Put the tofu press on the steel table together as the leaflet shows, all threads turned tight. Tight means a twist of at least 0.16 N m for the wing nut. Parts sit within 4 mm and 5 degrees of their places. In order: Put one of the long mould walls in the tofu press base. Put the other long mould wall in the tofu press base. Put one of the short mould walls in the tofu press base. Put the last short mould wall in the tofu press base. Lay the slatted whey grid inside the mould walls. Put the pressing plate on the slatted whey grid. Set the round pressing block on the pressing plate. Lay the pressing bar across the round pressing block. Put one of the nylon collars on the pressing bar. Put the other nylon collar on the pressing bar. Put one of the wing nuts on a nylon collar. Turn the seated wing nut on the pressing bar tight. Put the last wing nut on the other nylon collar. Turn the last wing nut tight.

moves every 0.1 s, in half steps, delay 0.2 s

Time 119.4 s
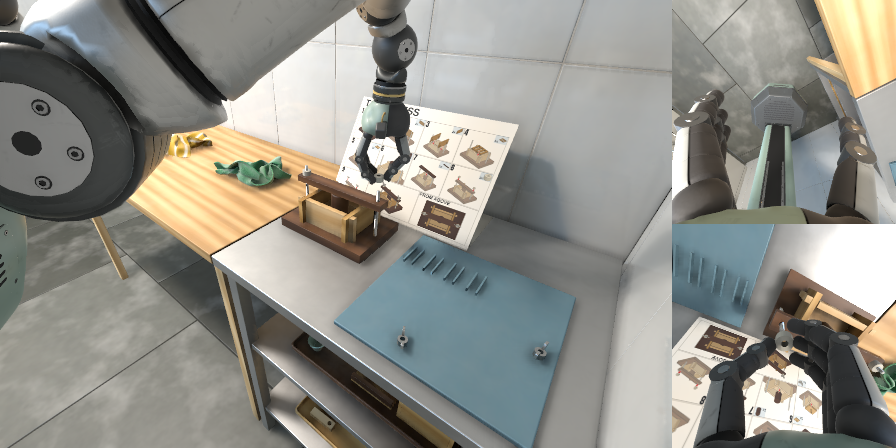C533 R521572408496600500401496516018t500482645i523513646m500517647r477512646e522475336 L374573396500600500597500522127t500576645i523426647m500426647r477426647e314479355

hold
R500498497
hold
R500498497
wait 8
R499502496
R499506498
R499510498
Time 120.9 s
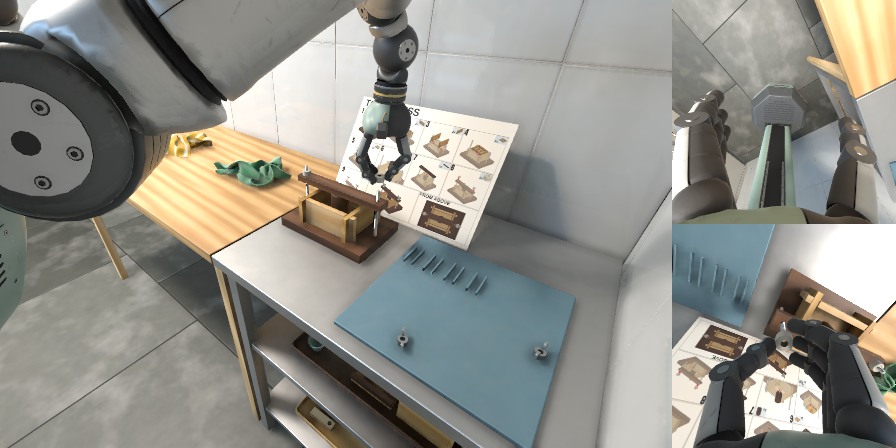C533 R521572408496600500401496516018t500482645i523513646m500517647r477512646e522475336 L374573396500600500597500522127t500576645i523426647m500426647r477426647e314479355

R500514500
R500516500500500503500
R499514498
R499514498
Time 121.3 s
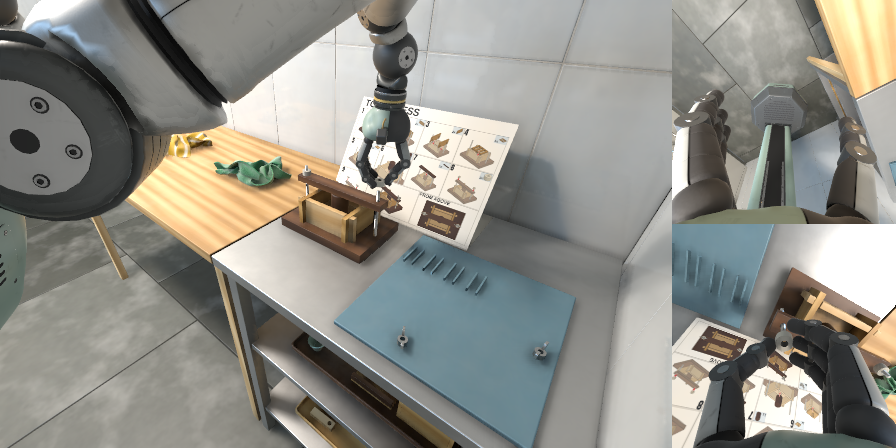C533 R522575409496600500401496516018t500482645i523513646m500517647r477512646e522476337 L374573396500600500597500522127t500576645i523426647m500426647r477426647e314479355

R499514496
R497516497
R497518497
R499522498
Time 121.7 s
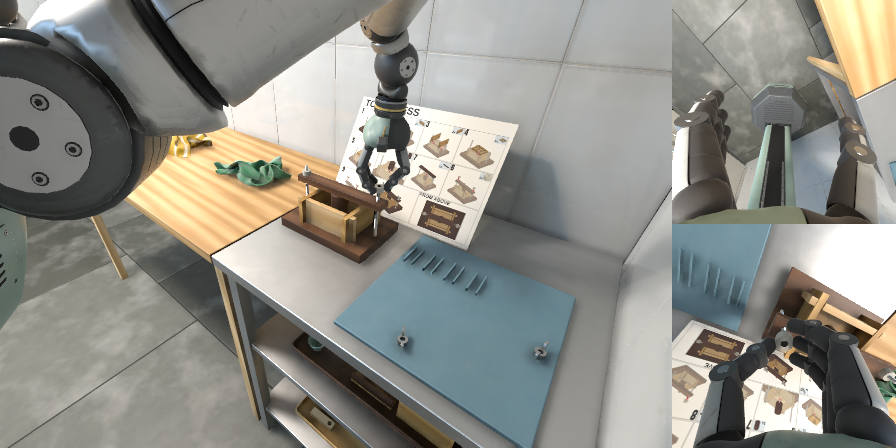C533 R522579409495600500401495516018t500482645i523513646m500517647r477512646e523478338 L374573396500600500597500522127t500576645i523426647m500426647r477426647e314479355

R500522497
R499516496
R497508497
R497502497
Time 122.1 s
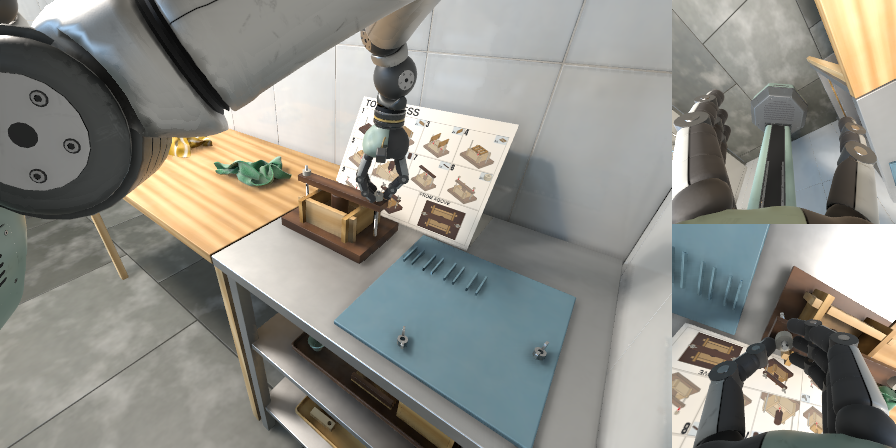C533 R522584409495600500401495516018t500482645i523513646m500517647r477512646e524481339 L374573396500600500597500522127t500576645i523426647m500426647r477426647e314479355

hold
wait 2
Rt500502500m500497499
Rt500499500m500499500
Rm500501500
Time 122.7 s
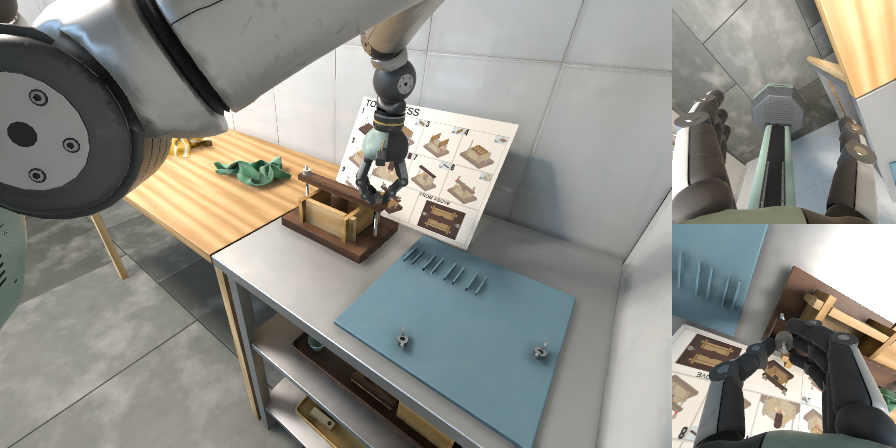C533 R522585409495600500401495516018t500482645i523513646m500517647r477512646e524482339 L374573396500600500597500522127t500576645i523426647m500426647r477426647e314479355

Ri500501500r500501500
Rt500499500i500502500m500501500r500502500
Rt500498500i500503500m500501500r500503500
Rt500494500i500506500m500505500r500506500
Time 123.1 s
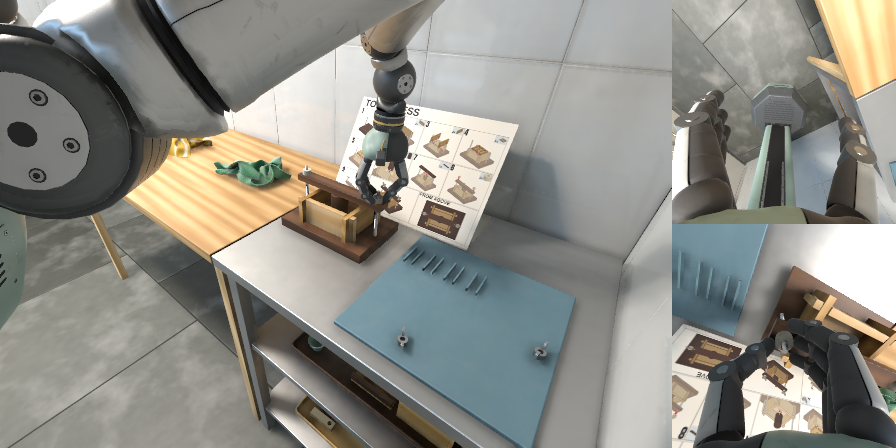C533 R522585409495600500401495516020t500481645i523513646m500518647r477513646e524482339 L374573396500600500597500522127t500576645i523426647m500426647r477426647e314479355

Rt500492500i500508501r500508501
Rt500494500i500508501r500508501
Rt500498500
Rm500501499
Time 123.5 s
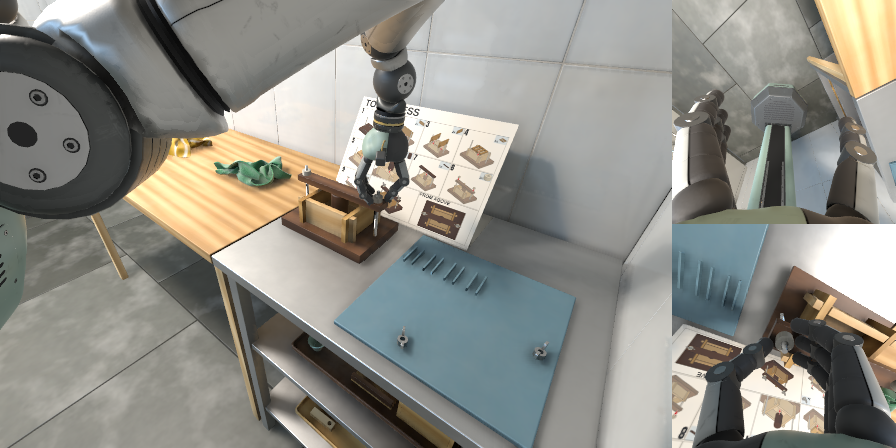C533 R522585409495600500401495516028t500477645i523518646m500522647r477518646e524482339 L374573396500600500597500522127t500576645i523426647m500426647r477426647e314479355

hold
R499492496
R499482496
R500474490
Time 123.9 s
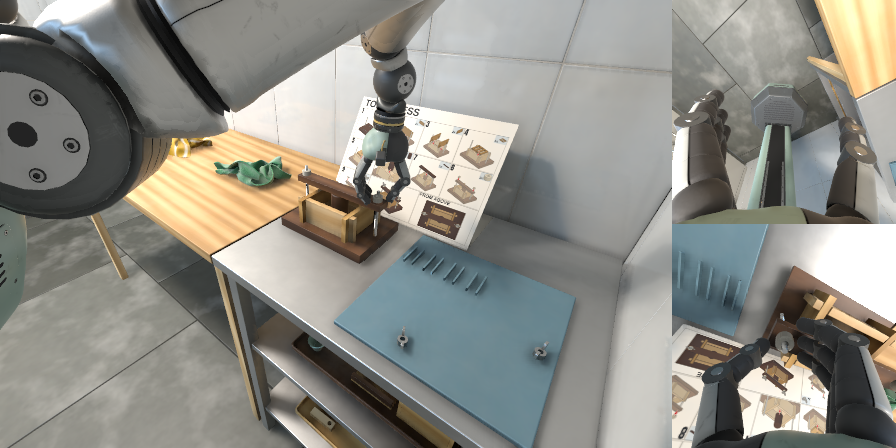C533 R522585409495600500401495516032t500474645i523523646m500524646r477523646e524482339 L374573396500600500597500522127t500576645i523426647m500426647r477426647e314479355

R500472477500502500500
R500474456e507484464
R503482433502502499500e510484446
R505498414502502499500t500501500m500499500e513486430
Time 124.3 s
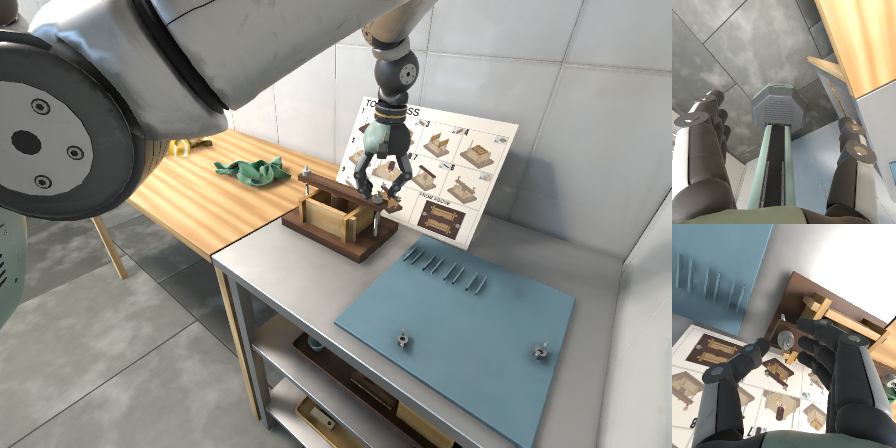C533 R522580406495600500401495517032t500474645i523523646m500524646r477523646e525480336 L374573396500600500597500522127t500576645i523426647m500426647r477426647e314479355

R504516397500504500500e511486422
R506526387499504498500e504482422
R507532381499504498500e497478423
R505532383499504498500t500501500i500499500r500499500e491476428
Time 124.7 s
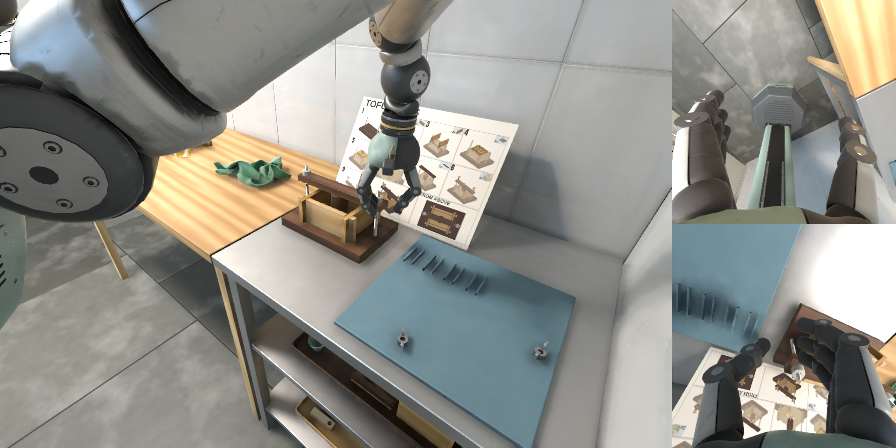C533 R523582387496600501402495519031t500475645i523523646m500523646r477523646e527476320 L374572395500600500597500522127t500576645i523426647m500426647r477426647e314479355

R504532381499504498500e486476429
R505532383500504500500e483478434
R507534384500504500500e481482438
R505534395499504498500m500499500
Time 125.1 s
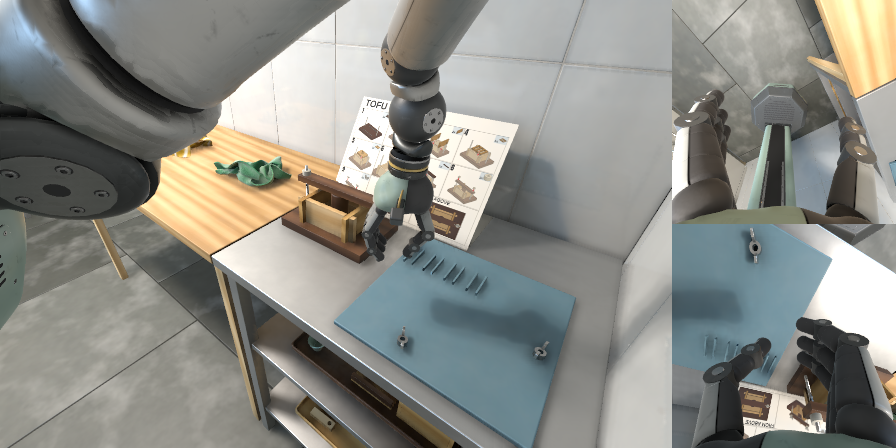C533 R524588365497600501402497521030t500475645i523523646m500523646r477522646e525470303 L374573396500600500597500522127t500576645i523426647m500426647r477426647e314479355

R502538411
R503538431500502500500
R502536455500502500500
R500530474
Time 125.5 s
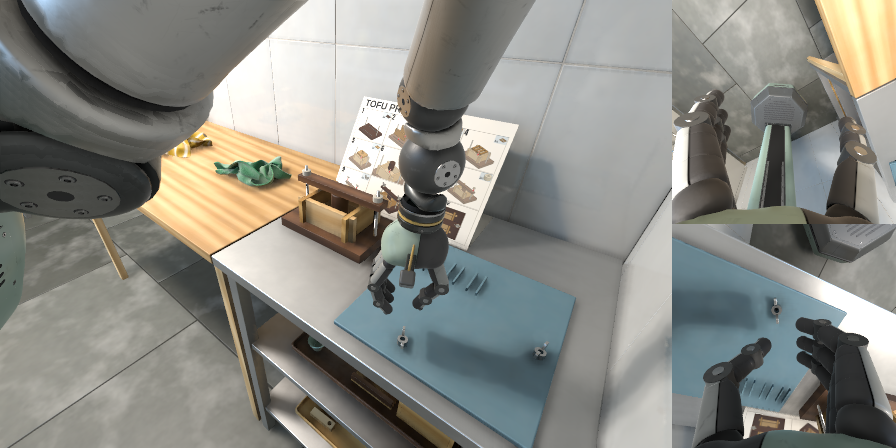C533 R525597341497600501403497524029t500476645i523522646m500522646r477522646e521467291 L374572395500600500597500522127t500576645i523426647m500426647r477426647e314479355

R500524490
R500514497
hold
R497498497
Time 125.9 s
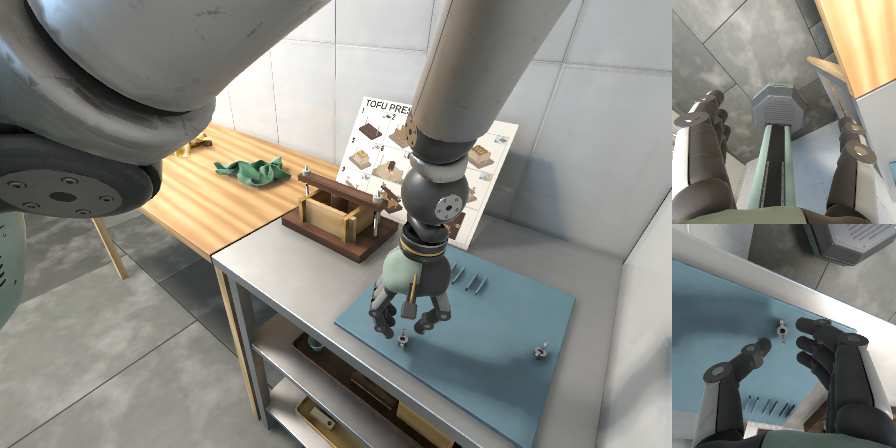C533 R525603337497600501403497524029t500476645i523522646m500522646r477522646e523470291 L374573396500600500597500522127t500576645i523426647m500426647r477426647e314479356

hold
hold
hold
hold
hold
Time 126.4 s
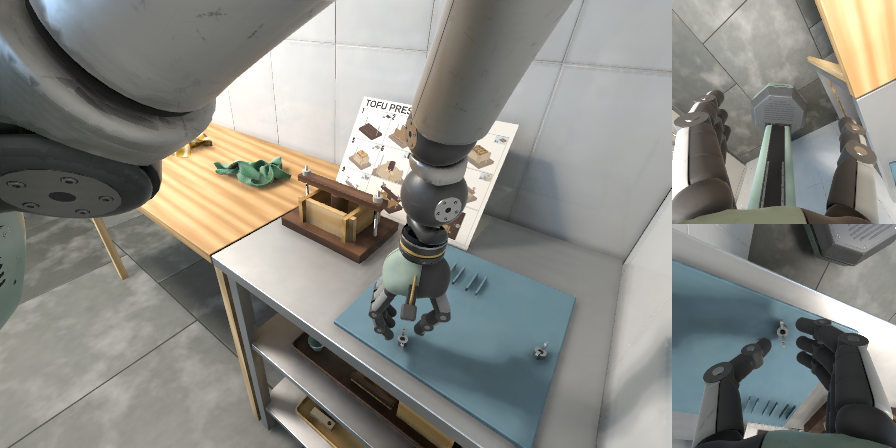C533 R525604336497600501403497524029t500476645i523522646m500522646r477522646e523470291 L374573396500600500597500522127t500576645i523426647m500426647r477426647e314479356

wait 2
R499508498
R500518500
R500530500
R501534502500500500500
R500530500
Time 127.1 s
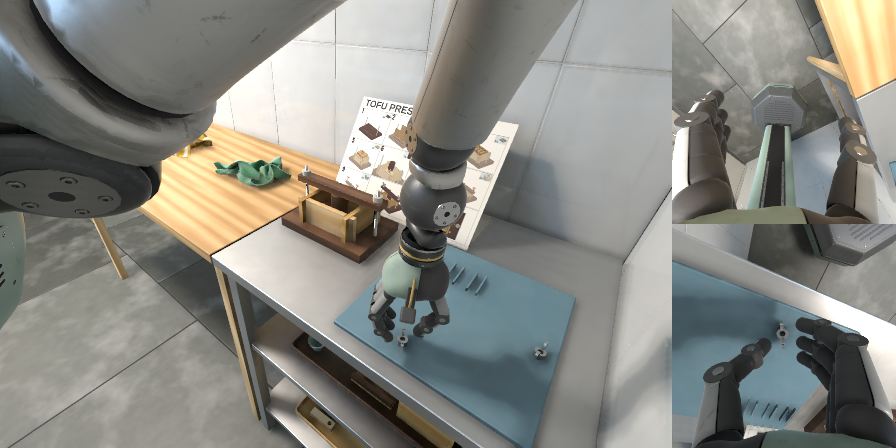C533 R525606337497600501403497524029t500476645i523522646m500522646r477522646e525472292 L374573396500600500597500522127t500576645i523426647m500426647r477426647e314479356

R499520498
R497508497500500500500
hold
hold
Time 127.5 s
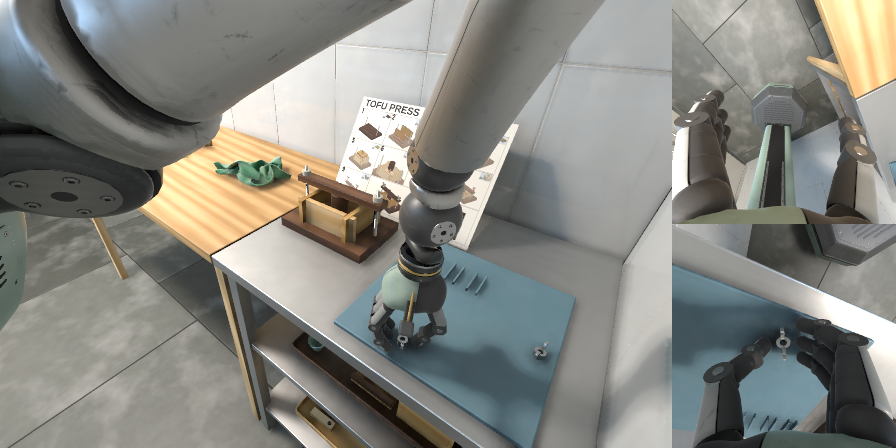C533 R526613337497600501403497524029t500476645i523522646m500522646r477522646e528476296 L374573396500600500597500522127t500576645i523426647m500426647r477426647e314479356

R500500497t500502500i500499500m500499500r500499500
Rt500505500i500495500m500496500r500495500
Rt500505500i500492500m500492500r500492500
Rt500505500i500495500m500494500r500495500
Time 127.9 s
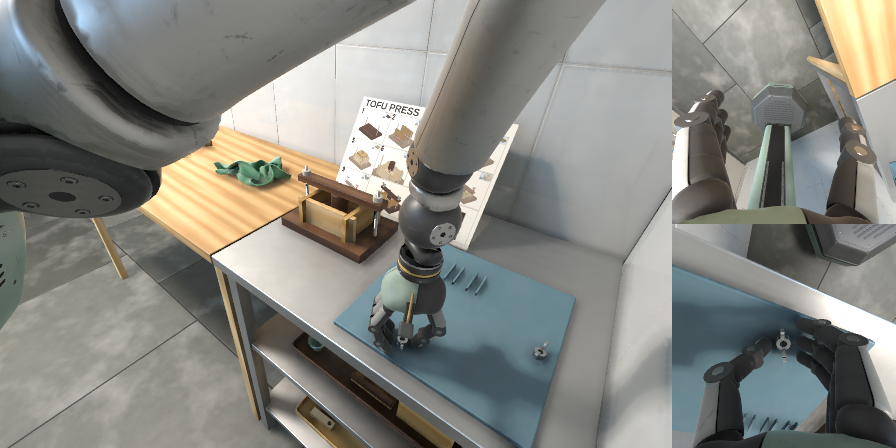C533 R526613337497600500403497524027t500477645i523522646m500522646r477522646e528477296 L374573396500600500597500522127t500576645i523426647m500426647r477426647e314479355

Rt500505500i500495500r500495500
Rt500505500i500496500m500496500r500496500
Rt500505500
Rt500505498i500498499m500498499r500498499
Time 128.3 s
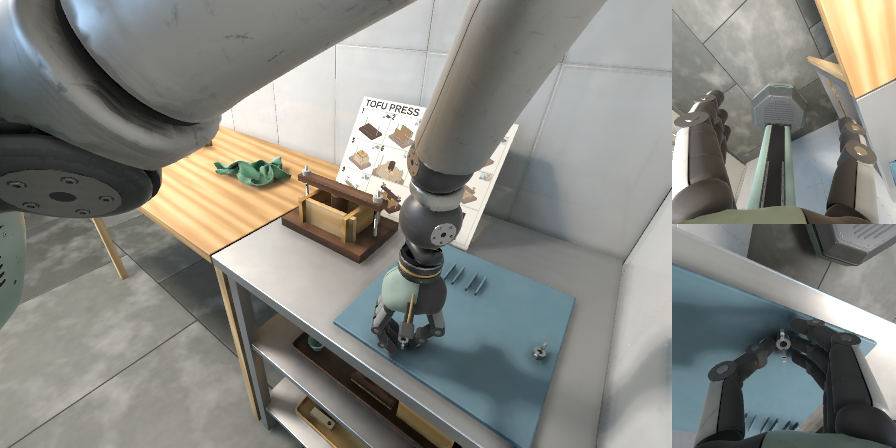C533 R526613337497600500403497524016t500482645i523515646m500516646r477515646e528477296 L374573396500600500597500522127t500576645i523426647m500426647r477426647e314479356

Rt500514493i500494497m500493497r500494497
Rt500522489i500490496m500488495r500490496
R499498498t500518491i500492497r500492497
R498490501t500518492i500492497m500484494r500492497
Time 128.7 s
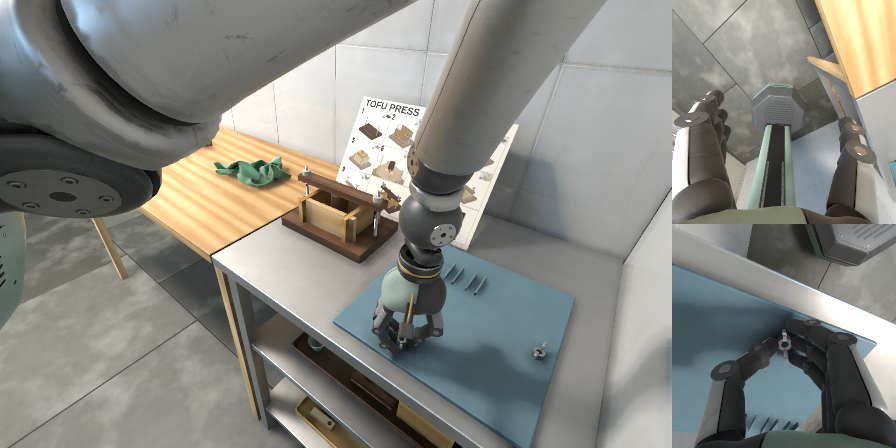C533 R526613337497600500403497524013t500485644i523512646m500516646r477512646e528477296 L374573396500600500597500522127t500576645i523426647m500426647r477426647e314479356

R498480507500498500500i500492497
R495466519500496500500t500515493i500493497m500485494r500493497
R493456536500494500500t500510496i500496499m500487496r500496499
R493448555500492500500m500488496
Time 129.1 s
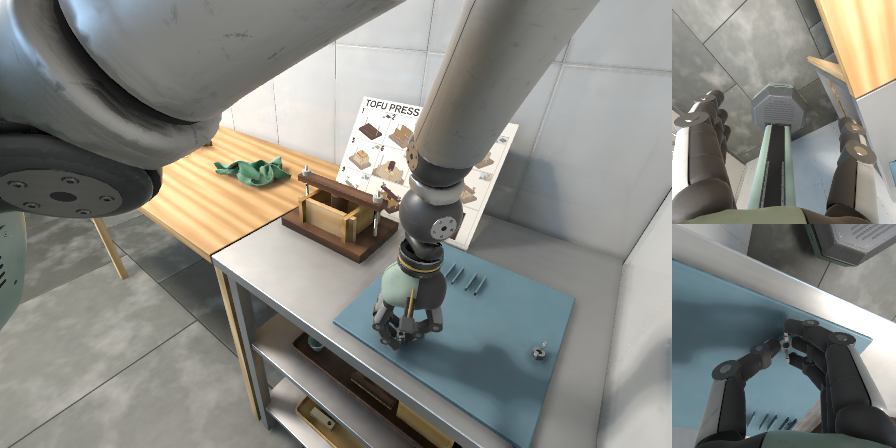C533 R526611338496600500403496524011t500487643i523510645m500516646r477510645e527476295 L374573396500600500597500522127t500576645i523426647m500426647r477426647e314479355

R491442572500490500500
R490440583500488500500t500510496
R489442588500488500500t500509497i500497499r500497499
R489442591500488500500m500489496
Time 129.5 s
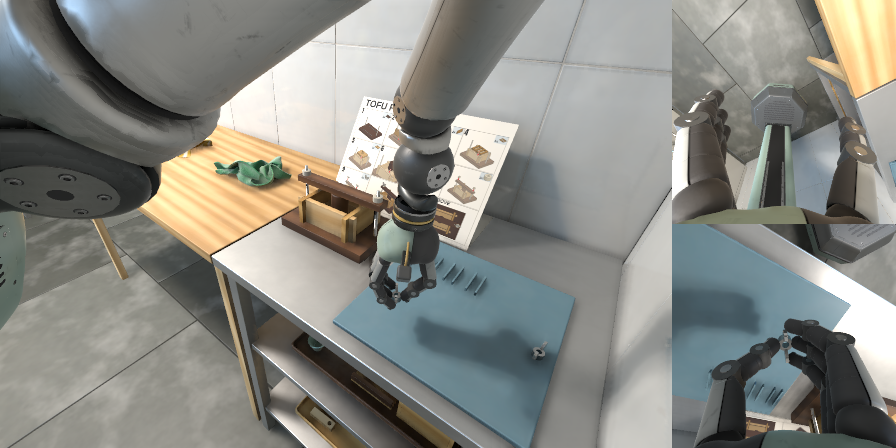C533 R524599352496600500401496517012t500486644i523510645m500516647r477510645e526473298 L374573396500600500597500522127t500576645i523426647m500426647r477426647e314479355

R488444590500488500500t500508497e512516547
R488442590501486502500i500498499m500490497r500498499
R489442591501486502500t500507497
R489442591502486499500m500491497
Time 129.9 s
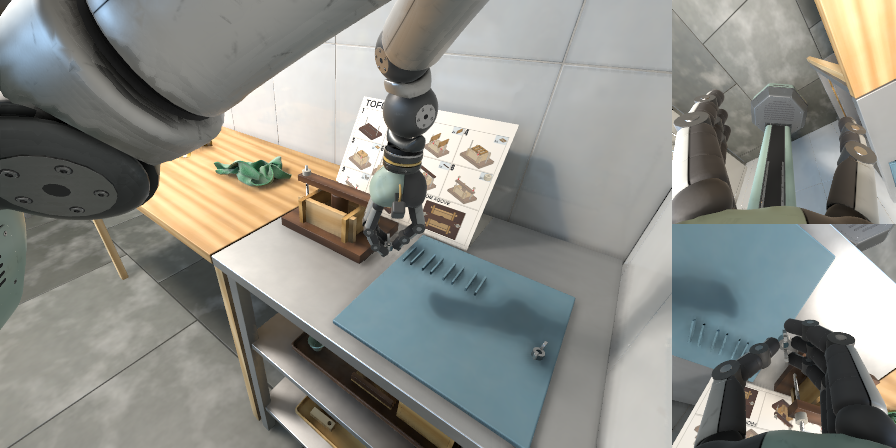C533 R523588370496600499400496509012t500486644i523510645m500515647r477510645e527474307 L374573396500600500597500522127t500576645i523426647m500426647r477426647e314479356

R487442593502488499500r500499499
R488444590500488500500i500499499
R489452581500488500500
R490466570502490499500
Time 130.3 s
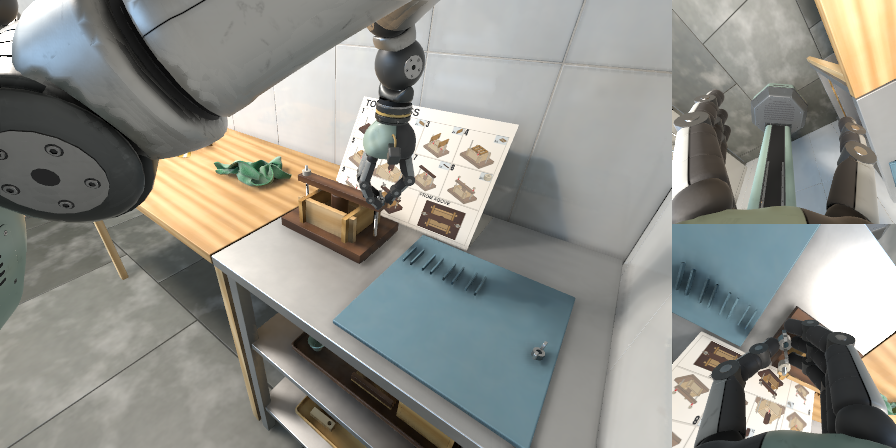C533 R520575392496600499400496498012t500486644i523510645m500515647r477510645e528477320 L374573396500600500597500522127t500576645i523426647m500426647r477426647e314479356

R492482553503492500500t500508497i500497499m500490496r500497499
R494500533503494500500
R495512517
R498514504500498500500
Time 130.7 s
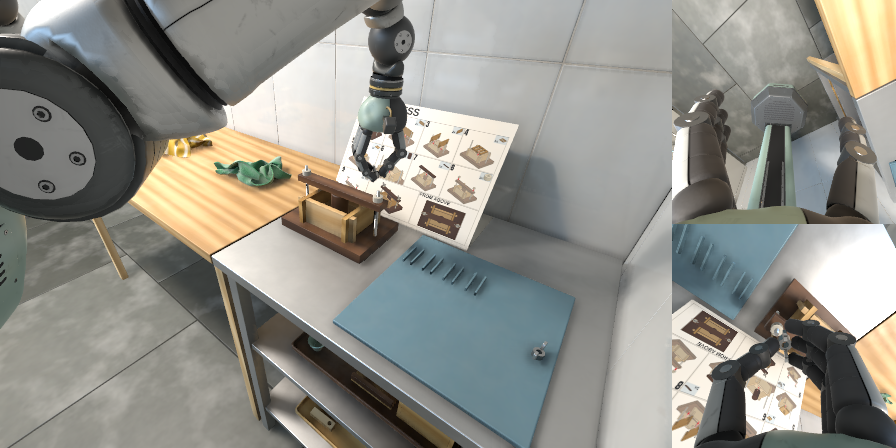C533 R519569406496600499400496491012t500486644i523510645m500515647r477510645e524476334 L374573396500600500597500522127t500576645i523426647m500426647r477426647e314479355

R499512498
hold
hold
hold
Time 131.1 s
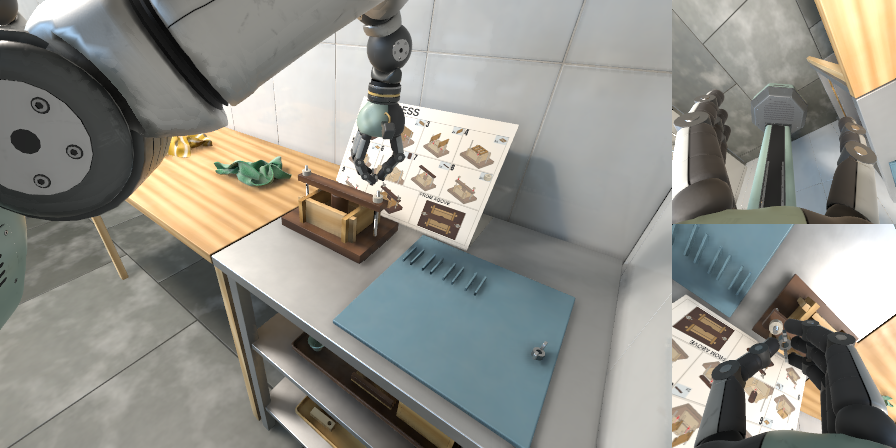C533 R519573408496600499401496490012t500486644i523509645m500515647r477509645e523477337 L374573396500600500597500522127t500576645i523426647m500426647r477426647e314478355

hold
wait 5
R506508498501500502500
R512518498503498503500
R514522499502498506500
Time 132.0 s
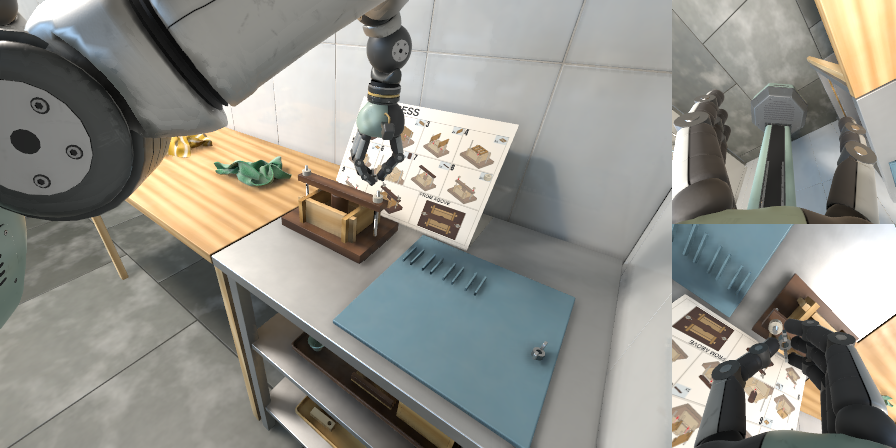C533 R519573408496600499401496490012t500486644i523509645m500515647r477509645e523477337 L374573396500600500597500522127t500576645i523426647m500426647r477426647e314479355

R514520499502498506500
R509514498
R500506497
R497504497
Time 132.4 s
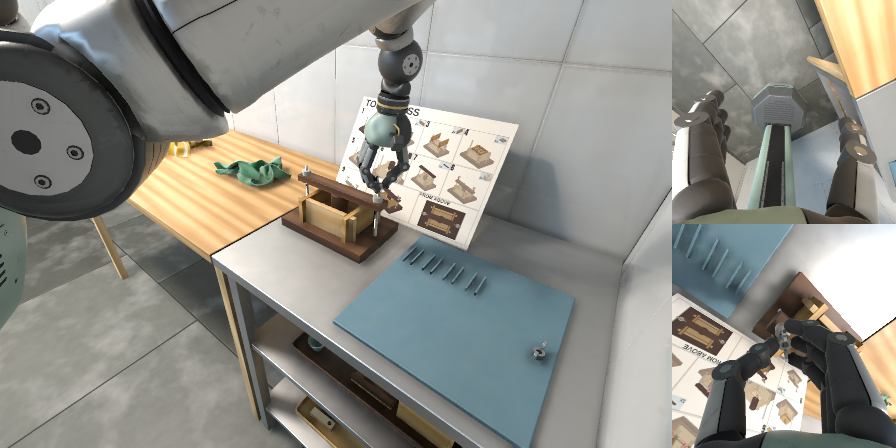C533 R522578409492600500401492488012t500486644i523509645m500515647r477509645e525481336 L374573396500600500597500522127t500576645i523426647m500426647r477426647e314479356

R497506497
R500508497m500489496
R500508497
R499506496
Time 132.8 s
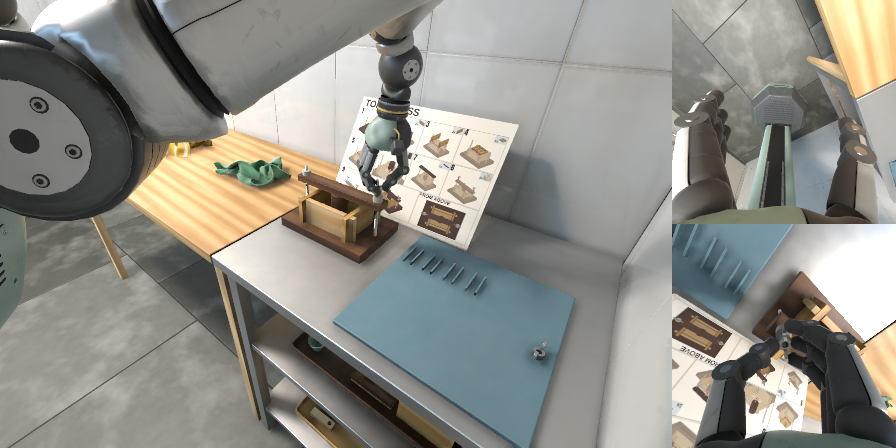C533 R522579409492600500401492488012t500486644i523509645m500515647r477509645e525482337 L374573396500600500597500522127t500576645i523426647m500426647r477426647e314479355

R497502497500502500500
R497500497500514500500t500509497i500497499m500488495r500497499
R499500496500532500500t500510496i500496499m500487495r500496499
R499500496500560500500t500512496
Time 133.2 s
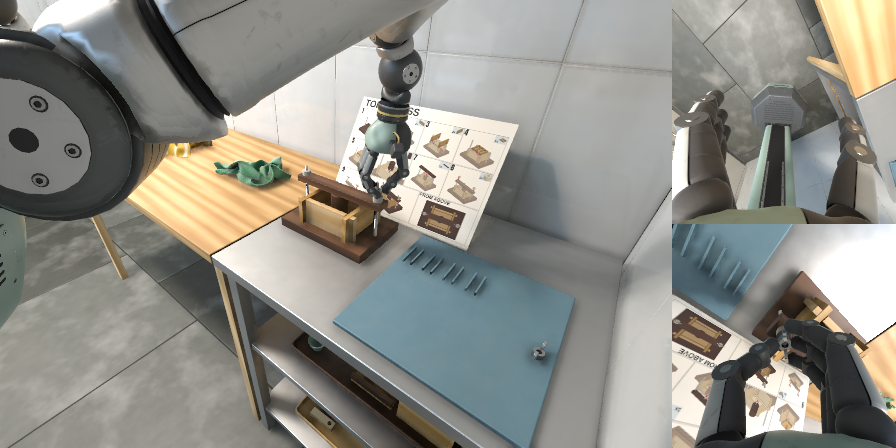C533 R522581409492600501401492489012t500486644i523509645m500515647r477509645e526483337 L374572396500600500597500522127t500576645i523426647m500426647r477426647e314478355

R498500494500582500500t500512495r500495498e514524486
R498500494500592500500i500498499
R498500494501588502500t500511496e507508489
R498500494501558502500t500510496i500499499
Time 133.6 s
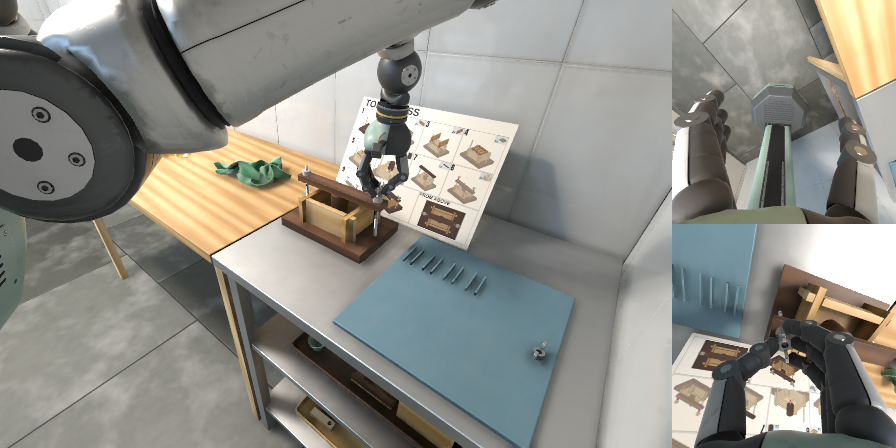C533 R522581408493600504407492537012t500486644i523508645m500515646r477510645e528487334 L374573396500600500597500522127t500576645i523426647m500426647r477426647e314479355

hold
Rr500496498
hold
Rt500507498m500491497r500497499
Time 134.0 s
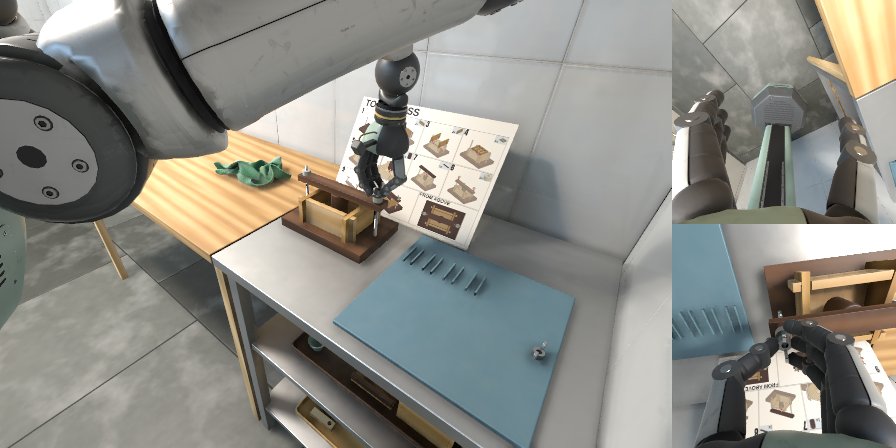C533 R522581408495600506425492565012t500486644i523508645m500515646r477510645e530488332 L374573396500600500597500522127t500576645i523426647m500426647r477426647e314479355

Rt500502499i500499500m500497499r500499500
Rt500499500i500501500m500501500r500501500
hold
Rt500499500i500501500r500501500
Rt500499500i500501500m500501500r500501500
Rt500497500i500503500m500503500r500503500
Rt500494500i500508501m500506500r500507501
Ri500509501r500508501
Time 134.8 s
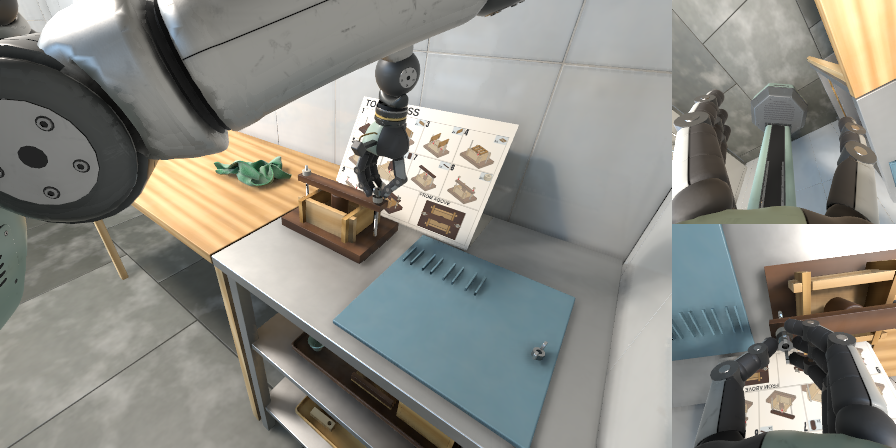C533 R522581408495600506425492565016t500484645i523510645m500518647r477512645e530488332 L374573396500600500597500522127t500576645i523426647m500426647r477426647e314479355

Ri500508501m500502500
Ri500505501
Rr500502500
R497496497499500498500t500498500i500503501m500501500r500503500
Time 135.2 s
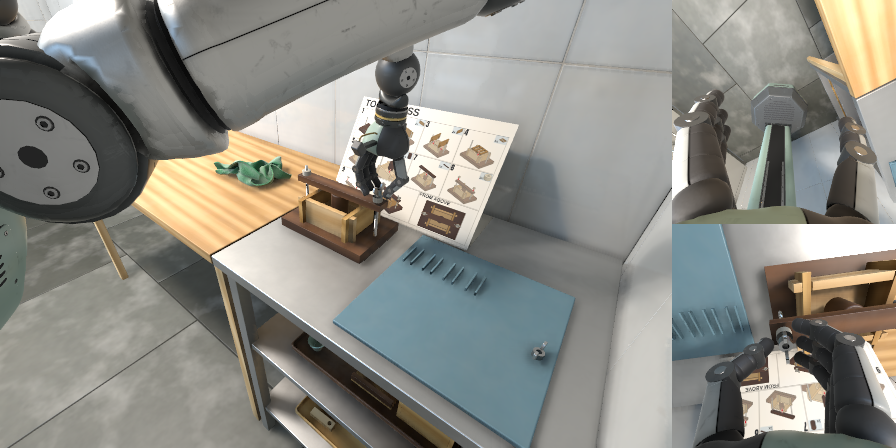C533 R522581408495600506425492565026t500479645i523518646m500522647r477519646e530488332 L374573396500600500597500522127t500576645i523426647m500426647r477426647e314479355

R489494496494502492500t500497500i500503500r500503500
R481492495488500489500m500501500
R472492494491500492500t500495500i500504500m500503500r500504500
R466492496t500498500i500502500m500501500r500502500
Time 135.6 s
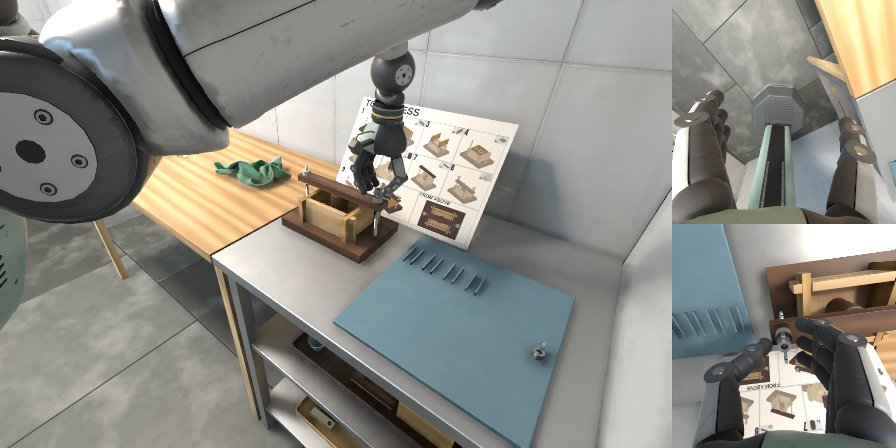C533 R521581408498600503425497566028t500477645i523522646m500523647r477522646e529487334 L374572395500600500597500522127t500576645i523426647m500426647r477426647e314479355

R466490502t500495500i500505500m500505500r500505500
R466492509
R469494520t500497500
R476496527
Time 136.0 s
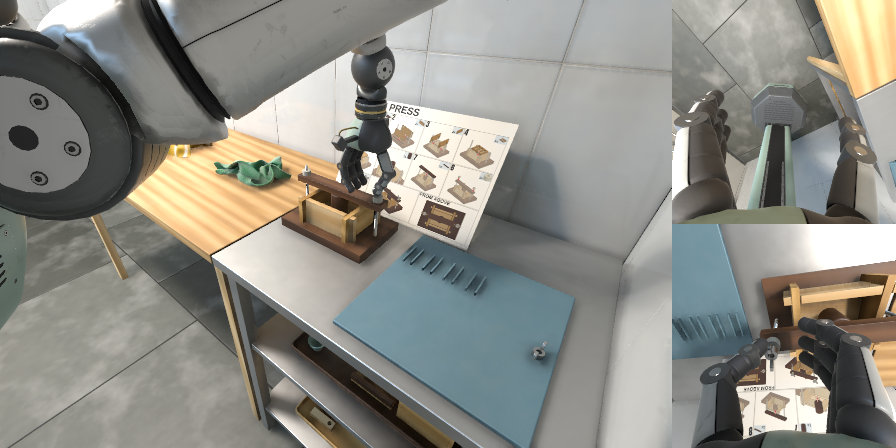C533 R514579408501600500425500566037t500471645i523525646m500525647r477526646e526484338 L374572396500600500597500522127t500576645i523426647m500426647r477426647e314479355

R487498531500494500500
R500498528500490500500
R513498526501488502500t500503499
R524496520501488502500
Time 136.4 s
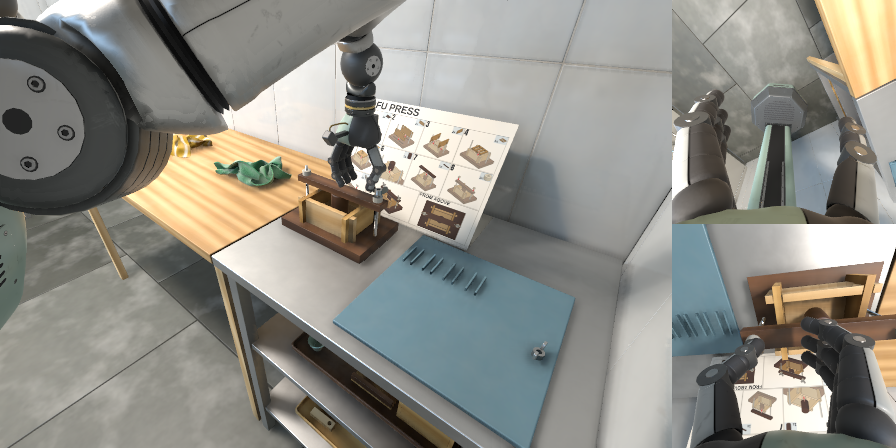C533 R510579414501600500423501564042t500468645i523528646m500528647r477528646e522481344 L374573396500600500597500522127t500576645i523426647m500426647r477426647e314479355

R530498509502488499500t500503499
R533500496502488499500t500501500
R531498485500488500500
R525498474500488500500
